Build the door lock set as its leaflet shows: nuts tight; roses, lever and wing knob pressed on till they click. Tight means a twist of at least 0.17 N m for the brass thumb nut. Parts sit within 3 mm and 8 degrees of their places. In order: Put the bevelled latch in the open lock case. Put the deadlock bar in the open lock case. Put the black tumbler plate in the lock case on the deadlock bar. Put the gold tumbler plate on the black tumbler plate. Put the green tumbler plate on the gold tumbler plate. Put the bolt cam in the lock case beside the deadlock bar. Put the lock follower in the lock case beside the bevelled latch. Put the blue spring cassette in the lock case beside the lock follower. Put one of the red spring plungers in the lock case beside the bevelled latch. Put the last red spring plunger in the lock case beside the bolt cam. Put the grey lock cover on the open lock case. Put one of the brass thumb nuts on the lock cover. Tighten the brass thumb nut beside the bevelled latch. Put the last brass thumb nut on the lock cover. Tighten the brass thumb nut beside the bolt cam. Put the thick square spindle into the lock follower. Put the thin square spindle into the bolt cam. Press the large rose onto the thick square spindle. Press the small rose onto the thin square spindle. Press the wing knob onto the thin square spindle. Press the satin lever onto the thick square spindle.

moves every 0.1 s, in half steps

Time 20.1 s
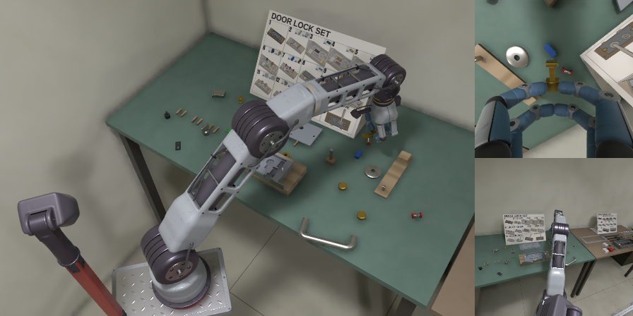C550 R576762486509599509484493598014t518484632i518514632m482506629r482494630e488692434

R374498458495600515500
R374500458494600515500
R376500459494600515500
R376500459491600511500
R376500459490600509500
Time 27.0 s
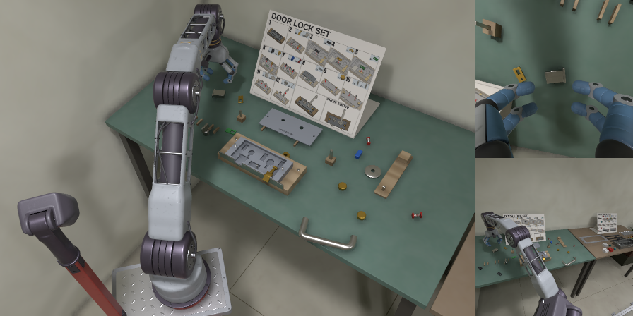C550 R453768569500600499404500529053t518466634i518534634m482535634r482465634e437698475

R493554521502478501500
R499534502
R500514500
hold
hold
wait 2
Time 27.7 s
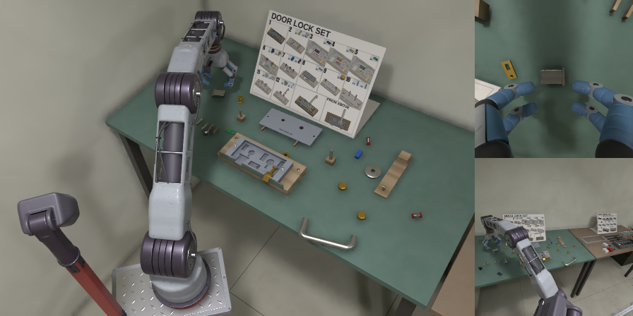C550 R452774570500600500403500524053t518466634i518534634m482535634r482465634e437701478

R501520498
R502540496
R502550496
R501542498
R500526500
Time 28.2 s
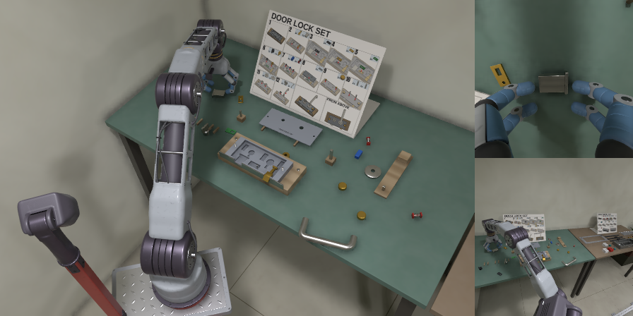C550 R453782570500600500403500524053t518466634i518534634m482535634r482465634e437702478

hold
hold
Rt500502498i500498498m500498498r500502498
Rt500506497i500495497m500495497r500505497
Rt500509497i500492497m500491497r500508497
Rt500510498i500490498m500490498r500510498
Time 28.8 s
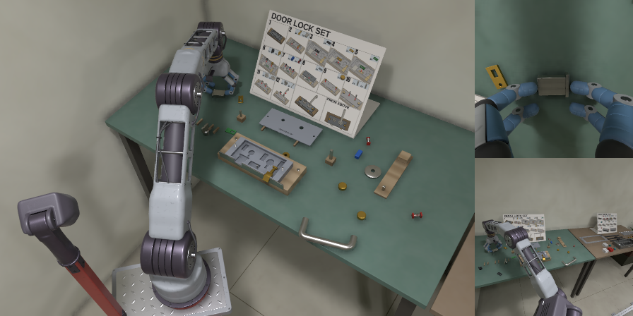C550 R453783570500600500403500524043t518471631i518530631m482530631r482470631e437702478

Rt500500501i500494499m500494499r500506499
Rt500493502i500500499m500495500r500505500
Rt500501500i500499499m500499500r500501500
Rt500507498i500496499m500497499r500503499
Rt500510497i500494498m500496498r500504498
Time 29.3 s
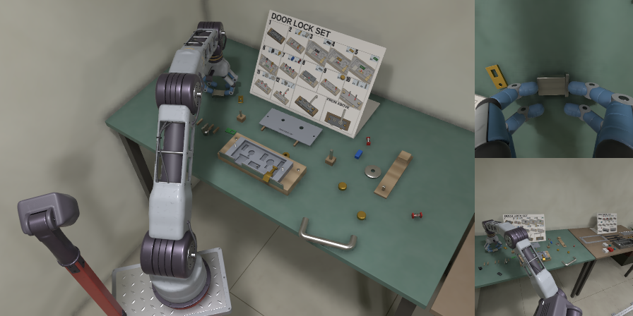C550 R453783570500600500403500524040t518472632i518528630m482523630r482477630e437702478

Rt500507497i500493498
Rt500505498
hold
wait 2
R498476499
R499446497
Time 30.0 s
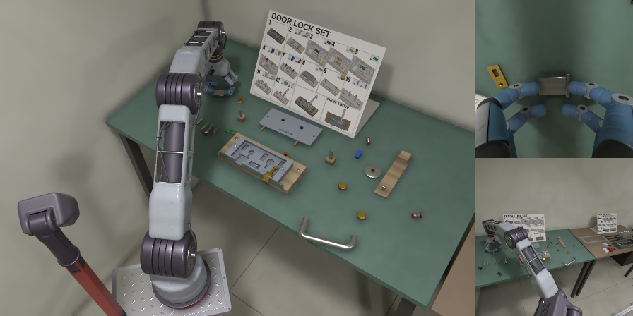C550 R453782570500600499403500524038t518473631i518527630m482519629r482480629e437701478

R502410490503506499500
R507398475500516500500t500506498i500491497m500499500r500502500
R517420436500538500500t500508497i500489496m500496499r500504499
R526460400500560500500
R530486378500572500500t500509497i500488496m500496499r500504499
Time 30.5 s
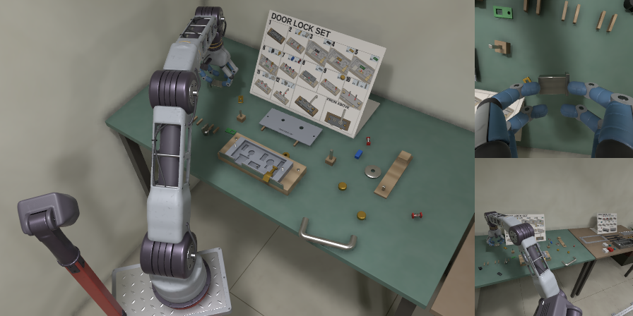C550 R456763558500600501412500547038t518474632i518527631m482517628r482483628e437688465

R530496373500576500500
R530498373498576499500
R531498374498576499500
R531500374497576501500
R531498374500576500500
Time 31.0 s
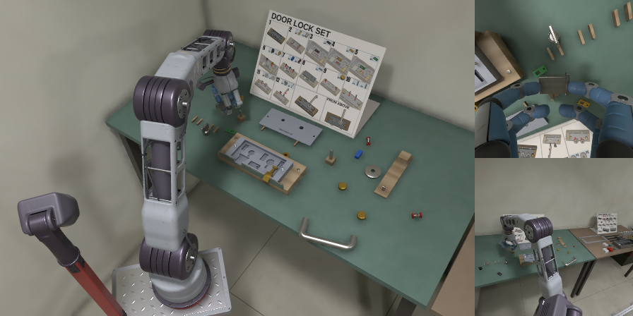C550 R463762525500600501462499592037t518474632i518528631m482514628r482486628e436671438

R531500374500576500500
R531500376500576500500
R531500376497576501500
R531498376497576501500
R529500379498574499500
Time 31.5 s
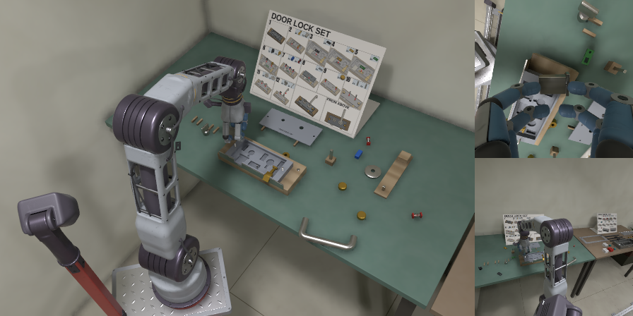C550 R471763493500600501529499596037t518474632i518528631m482514628r482486628e432664413

R527504389498566499500
R519522423498546499500
R512536457500526500500
R505530485498510499500
hold
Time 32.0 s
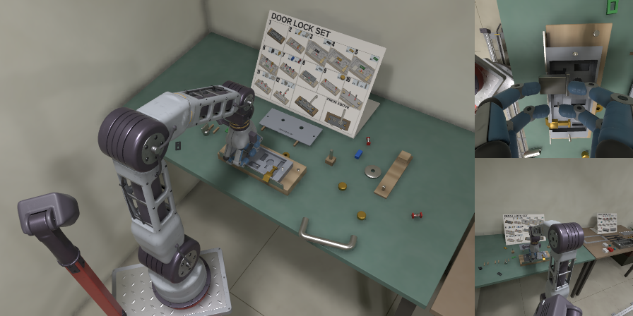C550 R476768475500600501561499579037t518474632i518528631m482514628r482486628e428663404

R499500502
R500498500500500500500
R500500500
R500504500502500505500
R499506502502500510500
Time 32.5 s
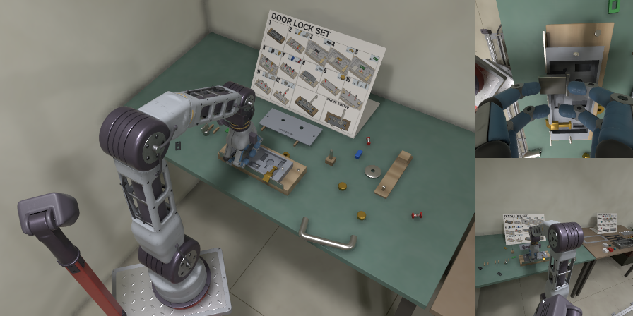C550 R475769475498600501561500579037t518474632i518528631m482514628r482486628e429663404

hold
hold
hold
R498500499
R498500499498500499500
R500498500496500498500
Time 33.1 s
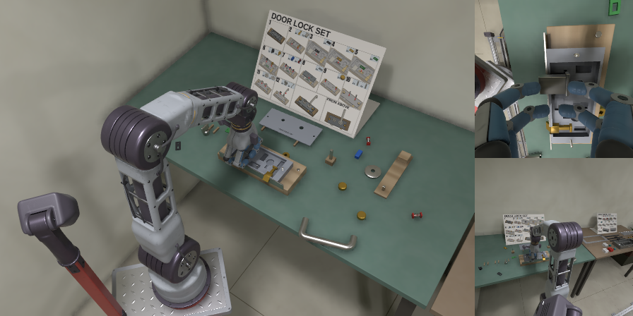C550 R475769475497600501561501579037t518474632i518528631m482514628r482486628e430663405

R500498500496500498500
hold
hold
hold
R500500500496500498500
R500502500493500497500
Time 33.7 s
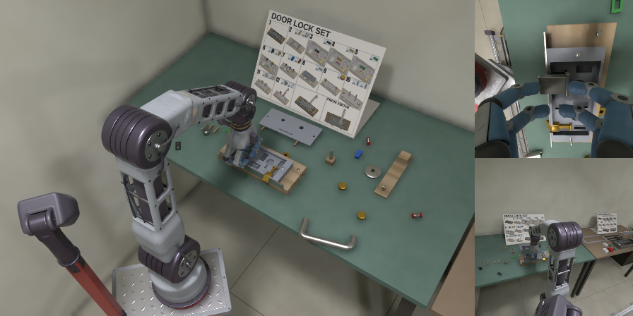C550 R475769475498600499561503579037t518474632i518528631m482514628r482486628e430663406

R499504502493500497500
R500508500
R500516500
R500522500
R500518500
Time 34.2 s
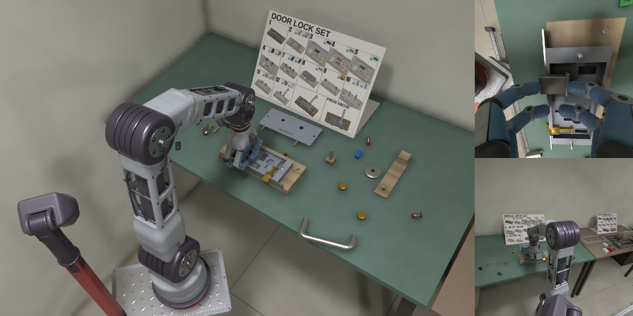C550 R475772475499600495561504579037t518474632i518528631m482514628r482486628e431663408

hold
hold
hold
Rt500504499i500493498
Rt500499500i500499500
Ri500501500m500501500r500499500
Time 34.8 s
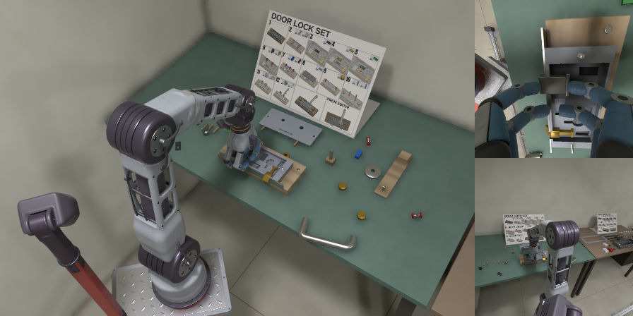C550 R475773475499600495561504579037t518474633i518528631m482514628r482486628e431663409

hold
Rt500498500i500502500m500502500r500498500
Rt500497499i500504499m500508501r500492501
Rt500495498i500507503m500513502r500486502
Rt500495499i500507506m500514502r500485502
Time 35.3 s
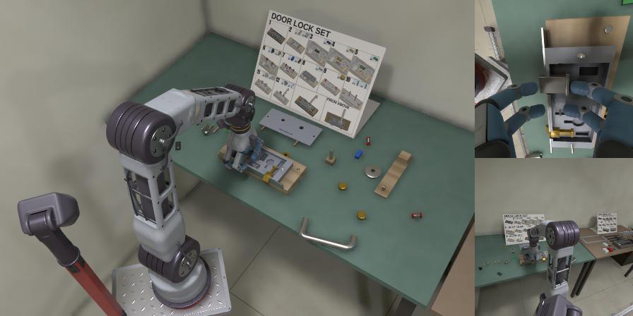C550 R475773475499600495561504579048t518469631i518533633m482524629r482476629e431663409

Rt500497500i500504504m500510502
Rt500499500i500500501m500506501
Ri500498498r500498501
Ri500498497
Ri500498496
Ri500498496
Ri500499498
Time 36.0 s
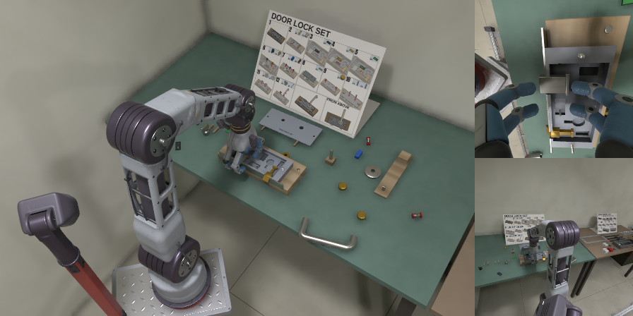C550 R475773475499600495561504579048t518468631i518532631m482532630r482468631e431663409

R497486501t500500501i500499500r500501500
R494460504500498500500t500503500i500496500m500496499r500505499
R473444517502490501500t500501499i500499500m500499500r500501500
R437450538502474501500t500501499i500498499m500498500r500502499
R406470555502462501500i500501500m500501501r500498501
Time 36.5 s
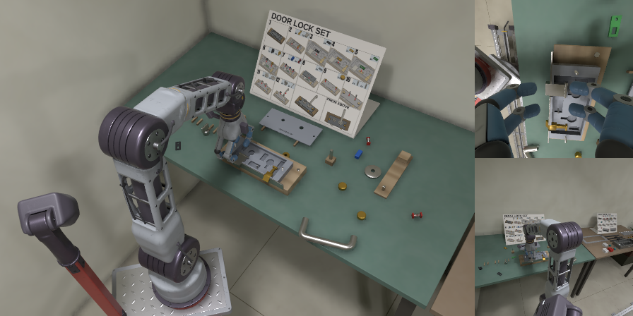C550 R466763480500600496551503586045t518469631i518530631m482530630r482471630e428663405

R391488564504458502500r500498500
R388496566504456502500i500501500
R387500568504454502500
R385502567504454502500
R385502567503454503500
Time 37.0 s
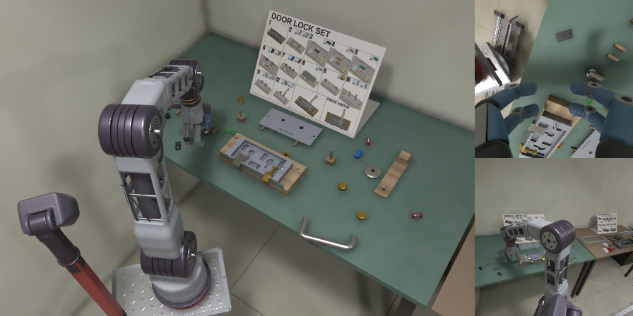C550 R437762498501600499514501599046t518469631i518531631m482531631r482469630e426663410

R397514560503460503500
R419540550502468501500
R447558531502480501500
R474562515501490503500
R494546504
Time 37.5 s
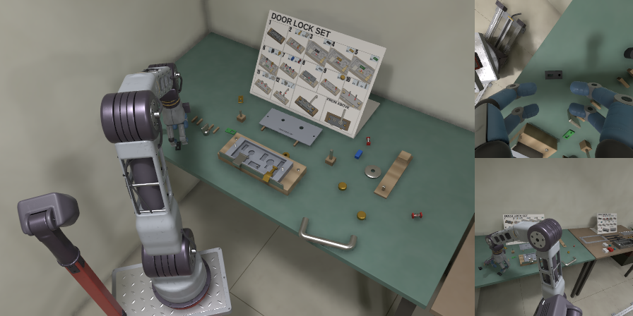C550 R422773507500600499494501600046t518469631i518531631m482531631r482469630e423666423

R500524500
R501506498
hold
hold
R502522501
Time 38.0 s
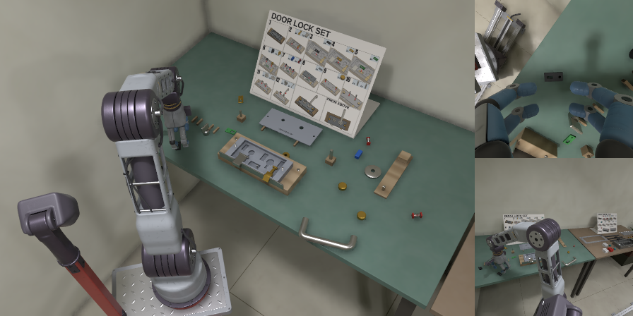C550 R422775507500600500494500600046t518469631i518531631m482531631r482469630e423666424

R504544500
R503552499
R501544498
R500526500
hold
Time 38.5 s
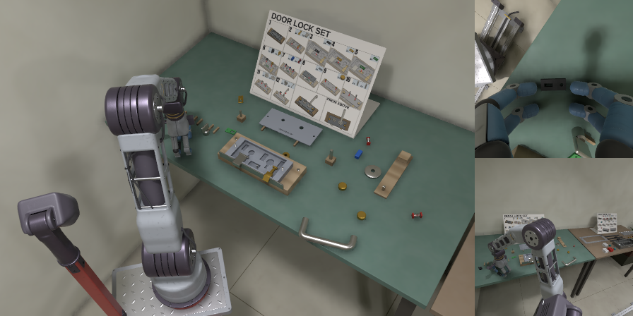C550 R423785507500600500494500600046t518469631i518531631m482531631r482469630e423668430

R500500500
hold
Rt500503500i500498500m500498500r500502500
Rt500507500i500495500m500495500r500505500
Rt500510500i500491500m500491500r500508500
Rt500511500i500489500m500489500r500510500
Rt500508500i500489500m500489500r500511500
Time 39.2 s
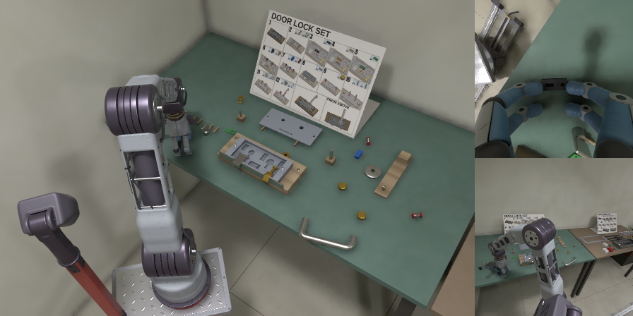C550 R423785507500600500494500600032t518477631i518525631m482524631r482474630e423667429

Rt500495500i500500499m500495500r500505500
R500502500501500498500i500500499m500496500r500505500
Rt500498498i500496498m500498499r500501499
Rt500504498i500492498m500495498r500505498
Rt500507498i500490497m500494497r500506497
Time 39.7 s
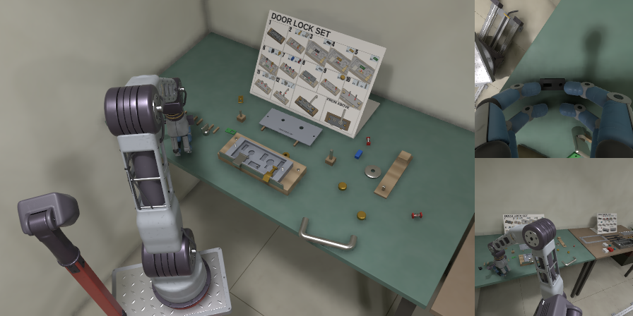C550 R423785507500600500494500600030t518475630i518521630m482515630r482483630e423667429

Rt500503501i500500501m500501501r500499501
Rt500505499i500497499m500499500r500500501
Rt500506498i500493497m500497499r500502499
Rt500505498i500494497m500497498
hold
R502498501t500505498i500493497m500499500
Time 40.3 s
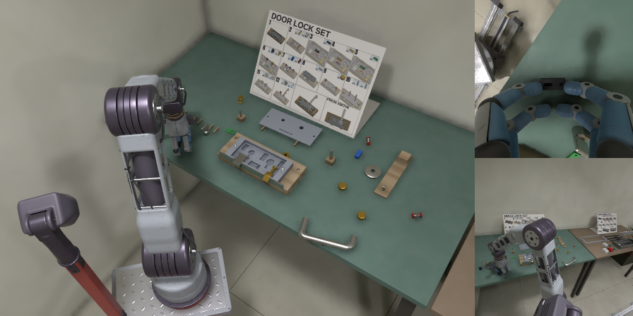C550 R423785507500600500494500600029t518477631i518522631m482511628r482488628e423667429

R502478501t500506498i500492497m500498500r500502500
R500450500t500509497i500489496m500495499r500504499
R501416498500502500500
R509398495500512500500i500488495r500503499
R537412475500544500500
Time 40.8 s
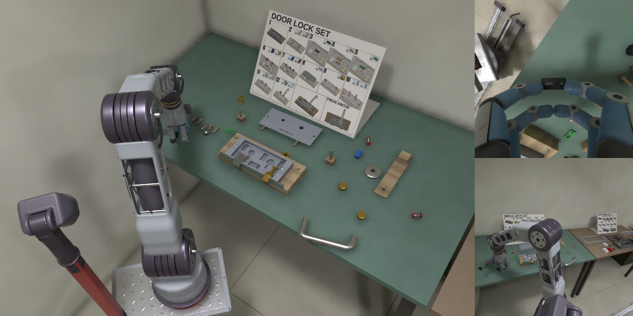C550 R423773506500600500495500600029t518478631i518523631m482507627r482491627e424665421

R568444456500576500500
R586474444500596500500
R589492441500604500500
R591500437498608499500
R591502437498608499500t500507496i500489495r500500501
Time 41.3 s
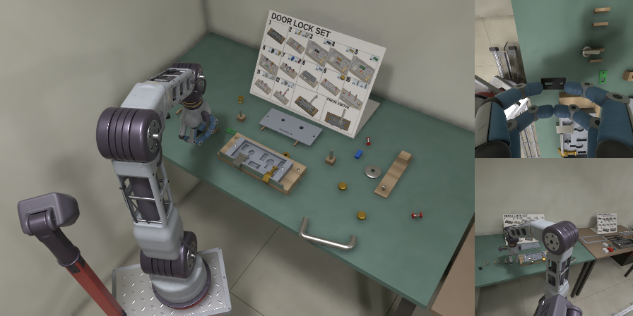C550 R444762492500600501571500570029t518478632i518522631m482506627r482492627e426663406

R591502437498608499500i500490496m500501500
R593500438501606498500
R593500438499606497500r500499500
R592502440499606497500t500506497m500501501
R587510442499602497500i500490496
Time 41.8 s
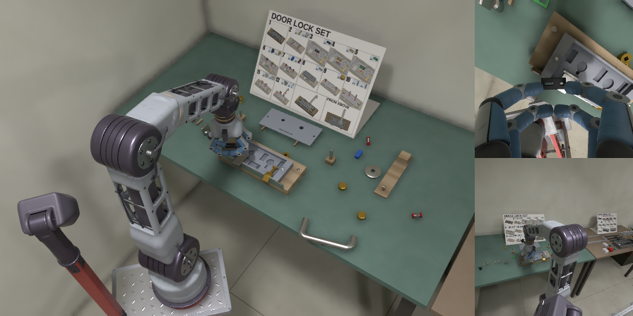C550 R468762476500600501598500483029t518478632i518523632m482507627r482491628e425662400

R578518447501592498500
R552534466501562498500t500507497
R524544484498530499500m500499500r500501500
R508534497
R503514499
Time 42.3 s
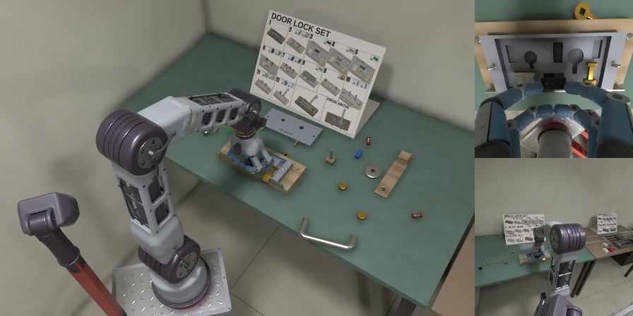C550 R479770468500600500579500439029t518478632i518523632m482507628r482491628e428663402

hold
Rt500506497m500501500r500499500
Ri500491497r500498501
R499506502t500505497m500502501
R499510502m500501500
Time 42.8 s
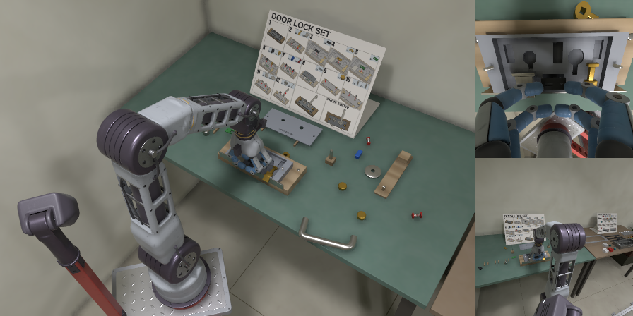C550 R479771468500600500580500440029t518478632i518523632m482508628r482490628e428663402

Rt500506497i500491496
R500502500i500490495m500499499r500501499
Rt500507497i500488495m500498499r500502499
Rt500507496i500488494
Rt500508496m500498499r500502499
R500502500
R500504500498502499500t500507496i500489495
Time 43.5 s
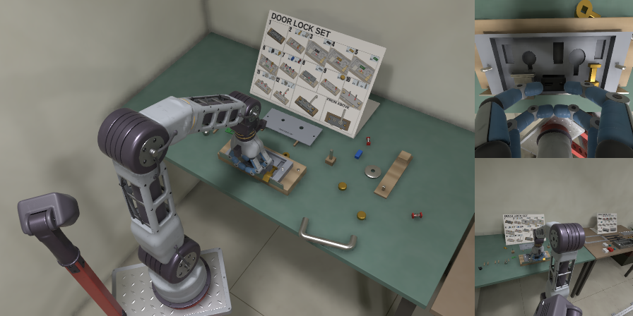C550 R479772468500600500580500440029t518478632i518522632m482506627r482492627e428663403

R500508500i500490495m500501500r500499500
R500508500t500507497
R500510500i500490496m500501501
R500512500
hold
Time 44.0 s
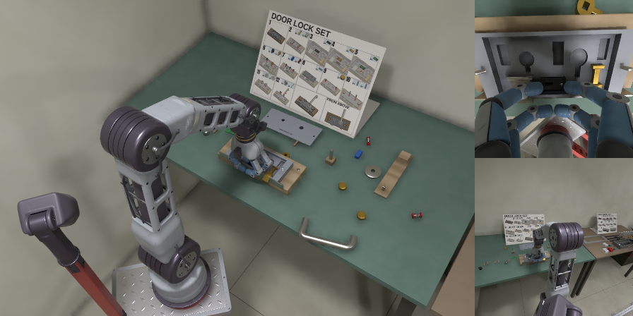C550 R479774468501600500579499439029t518478631i518523632m482507628r482491627e429663404

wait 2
Rt500503499i500495498
Rt500500501i500499500
Rt500499500i500501500m500501500r500499500
hold
Rt500498500i500502500m500502500r500498500
Rt500497500i500502500m500502500r500498500
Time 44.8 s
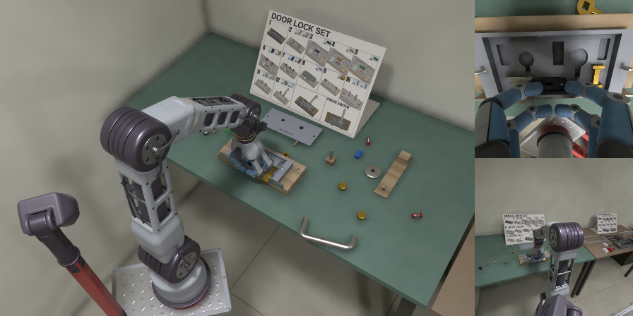C550 R479774468501600500579499439030t518478631i518524632m482508628r482490627e429663404

Rt500494500i500505500m500506501r500494501
Rt500491501i500507499m500513501r500487502
Rt500490501i500507499m500516502r500486503
Ri500503499r500489502
Rt500493502i500500499m500508501
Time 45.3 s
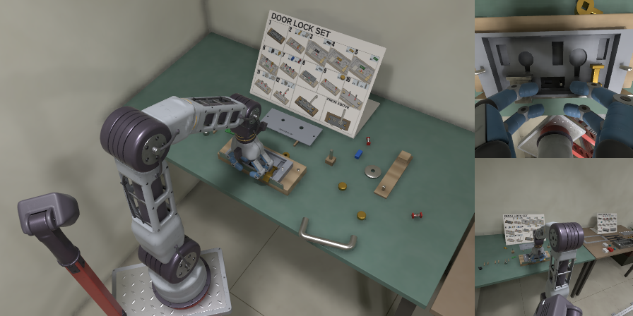C550 R480774468501600500579499439044t518471630i518531631m482524630r482476630e429663404

Ri500498499
Rt500495501i500497499
Rt500496501i500497500r500499500
hold
Rt500498502
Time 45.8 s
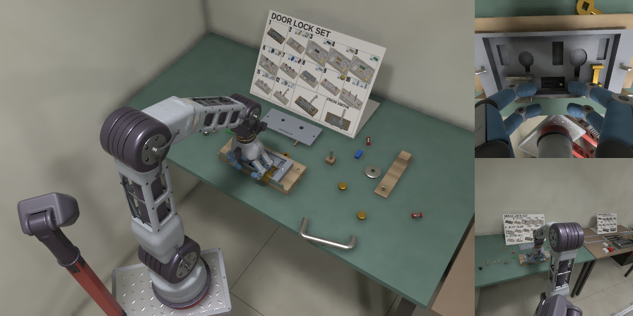C550 R479774468501600500579500439042t518469629i518527631m482527630r482473630e429663404

hold
Rt500499503
hold
Rt500499503
hold
R499490502498498499500t500495503i500504500m500504500r500496500
R498464504
R496444529500480500500t500497500i500503500
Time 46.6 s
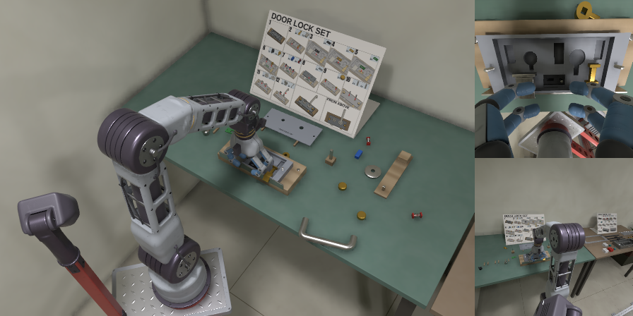C550 R479769469501600500580499440049t518466633i518530631m482530630r482470630e428663403

R491444570500450500500t500502498
R485462609500424500500t500503498
R481482627499410502500
R481496633499406502500t500502499
R480500635500406500500
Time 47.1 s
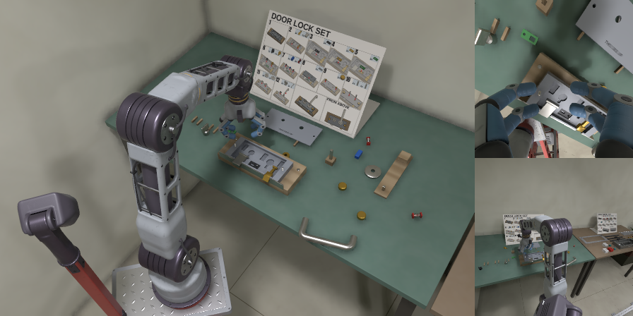C550 R475762498501600499600499508046t518469631i518531631m482531630r482469630e434665417

R480500635500406500500
R481500633501404503500
R481502633501404503500
R481500633502406501500
R480502635502406501500
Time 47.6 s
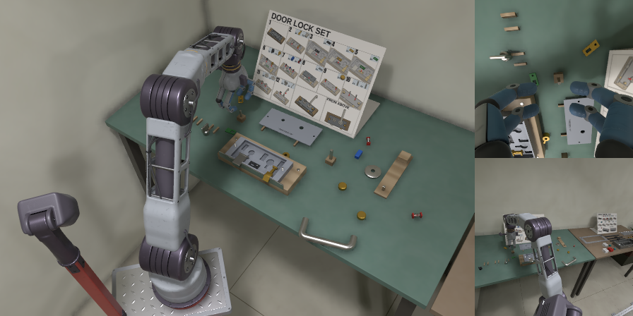C550 R470762533501600499560500580045t518469630i518531631m482531630r482469630e440675444

R480500635502404501500
R483514624502414501500
R486536601502430501500
R491556566502452501500
R494560533500476500500
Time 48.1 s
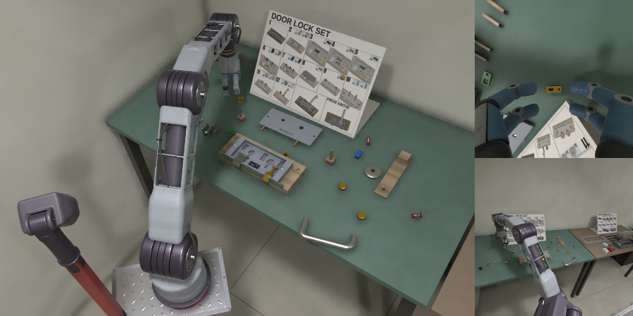C550 R466769558500600500504500600045t518469630i518531631m482531630r482469630e442691467

R499546508
R502526501
R501506498502500501500
hold
hold
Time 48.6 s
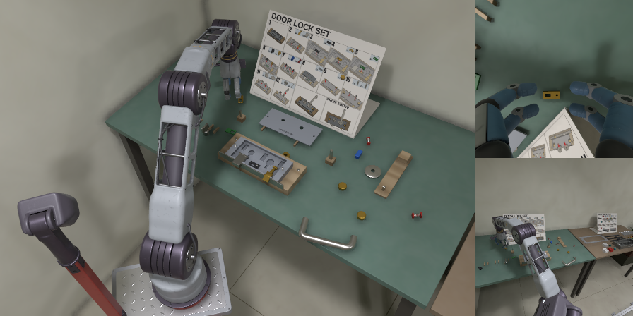C550 R466775559500600500501500600045t518469630i518531631m482531630r482469630e442693469

R504522495500502500500
R506544492
R506554492
R502544495
R501528498
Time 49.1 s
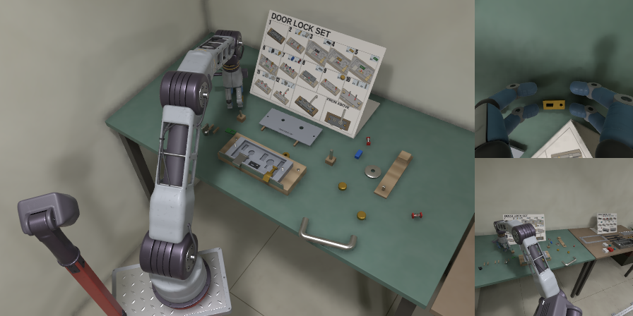C550 R467785557500600500502500600045t518469630i518531631m482531630r482469630e443694470

hold
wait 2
Rt500505500i500496500m500497500r500503500
Rt500508500i500493500m500493500r500507500
Rt500511500i500490500m500490500r500510500
Rt500510500i500489500m500489500r500511500
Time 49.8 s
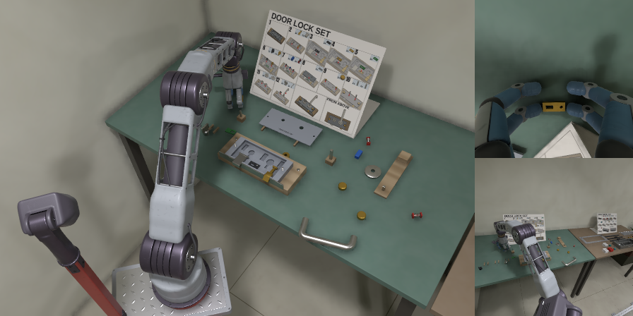C550 R467785557500600500502500600032t518477630i518525631m482525630r482475630e443694470

Rt500507500i500495500m500490500r500507500
Rt500504500i500495500m500501500r500499500
Rt500493500i500498499m500497499r500503499
Rt500494499i500495498m500494497r500507497
hold
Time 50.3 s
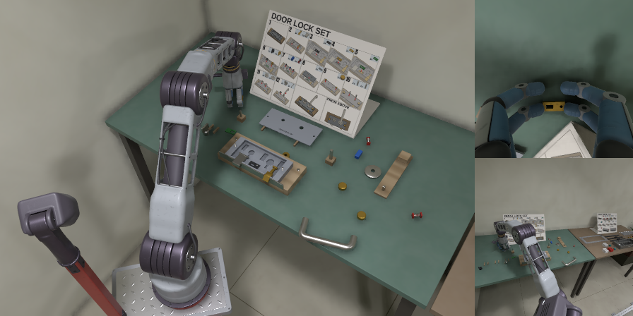C550 R467785557500600500502500600022t518478630i518517630m482522631r482477631e443694470

Ri500497498
Rt500501499i500498499m500493497r500508497
Rt500502499i500498499m500492497r500509497
Ri500498499m500491496r500510496
Ri500498499
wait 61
R500474500
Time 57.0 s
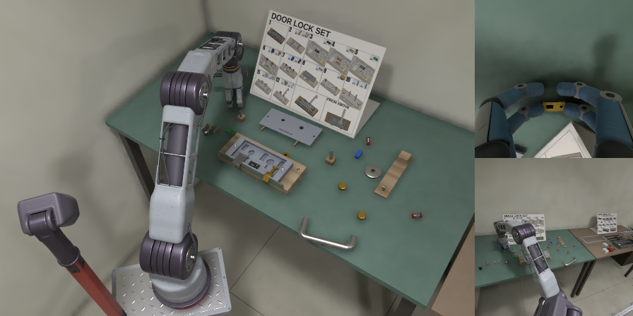C550 R467785557500600500502500600016t518480629i518512627m482522631r482477631e443694470

R501442498500502500500
R502404495502506501500
R505392483500516500500
R514414443500544500500
R521452402500576500500
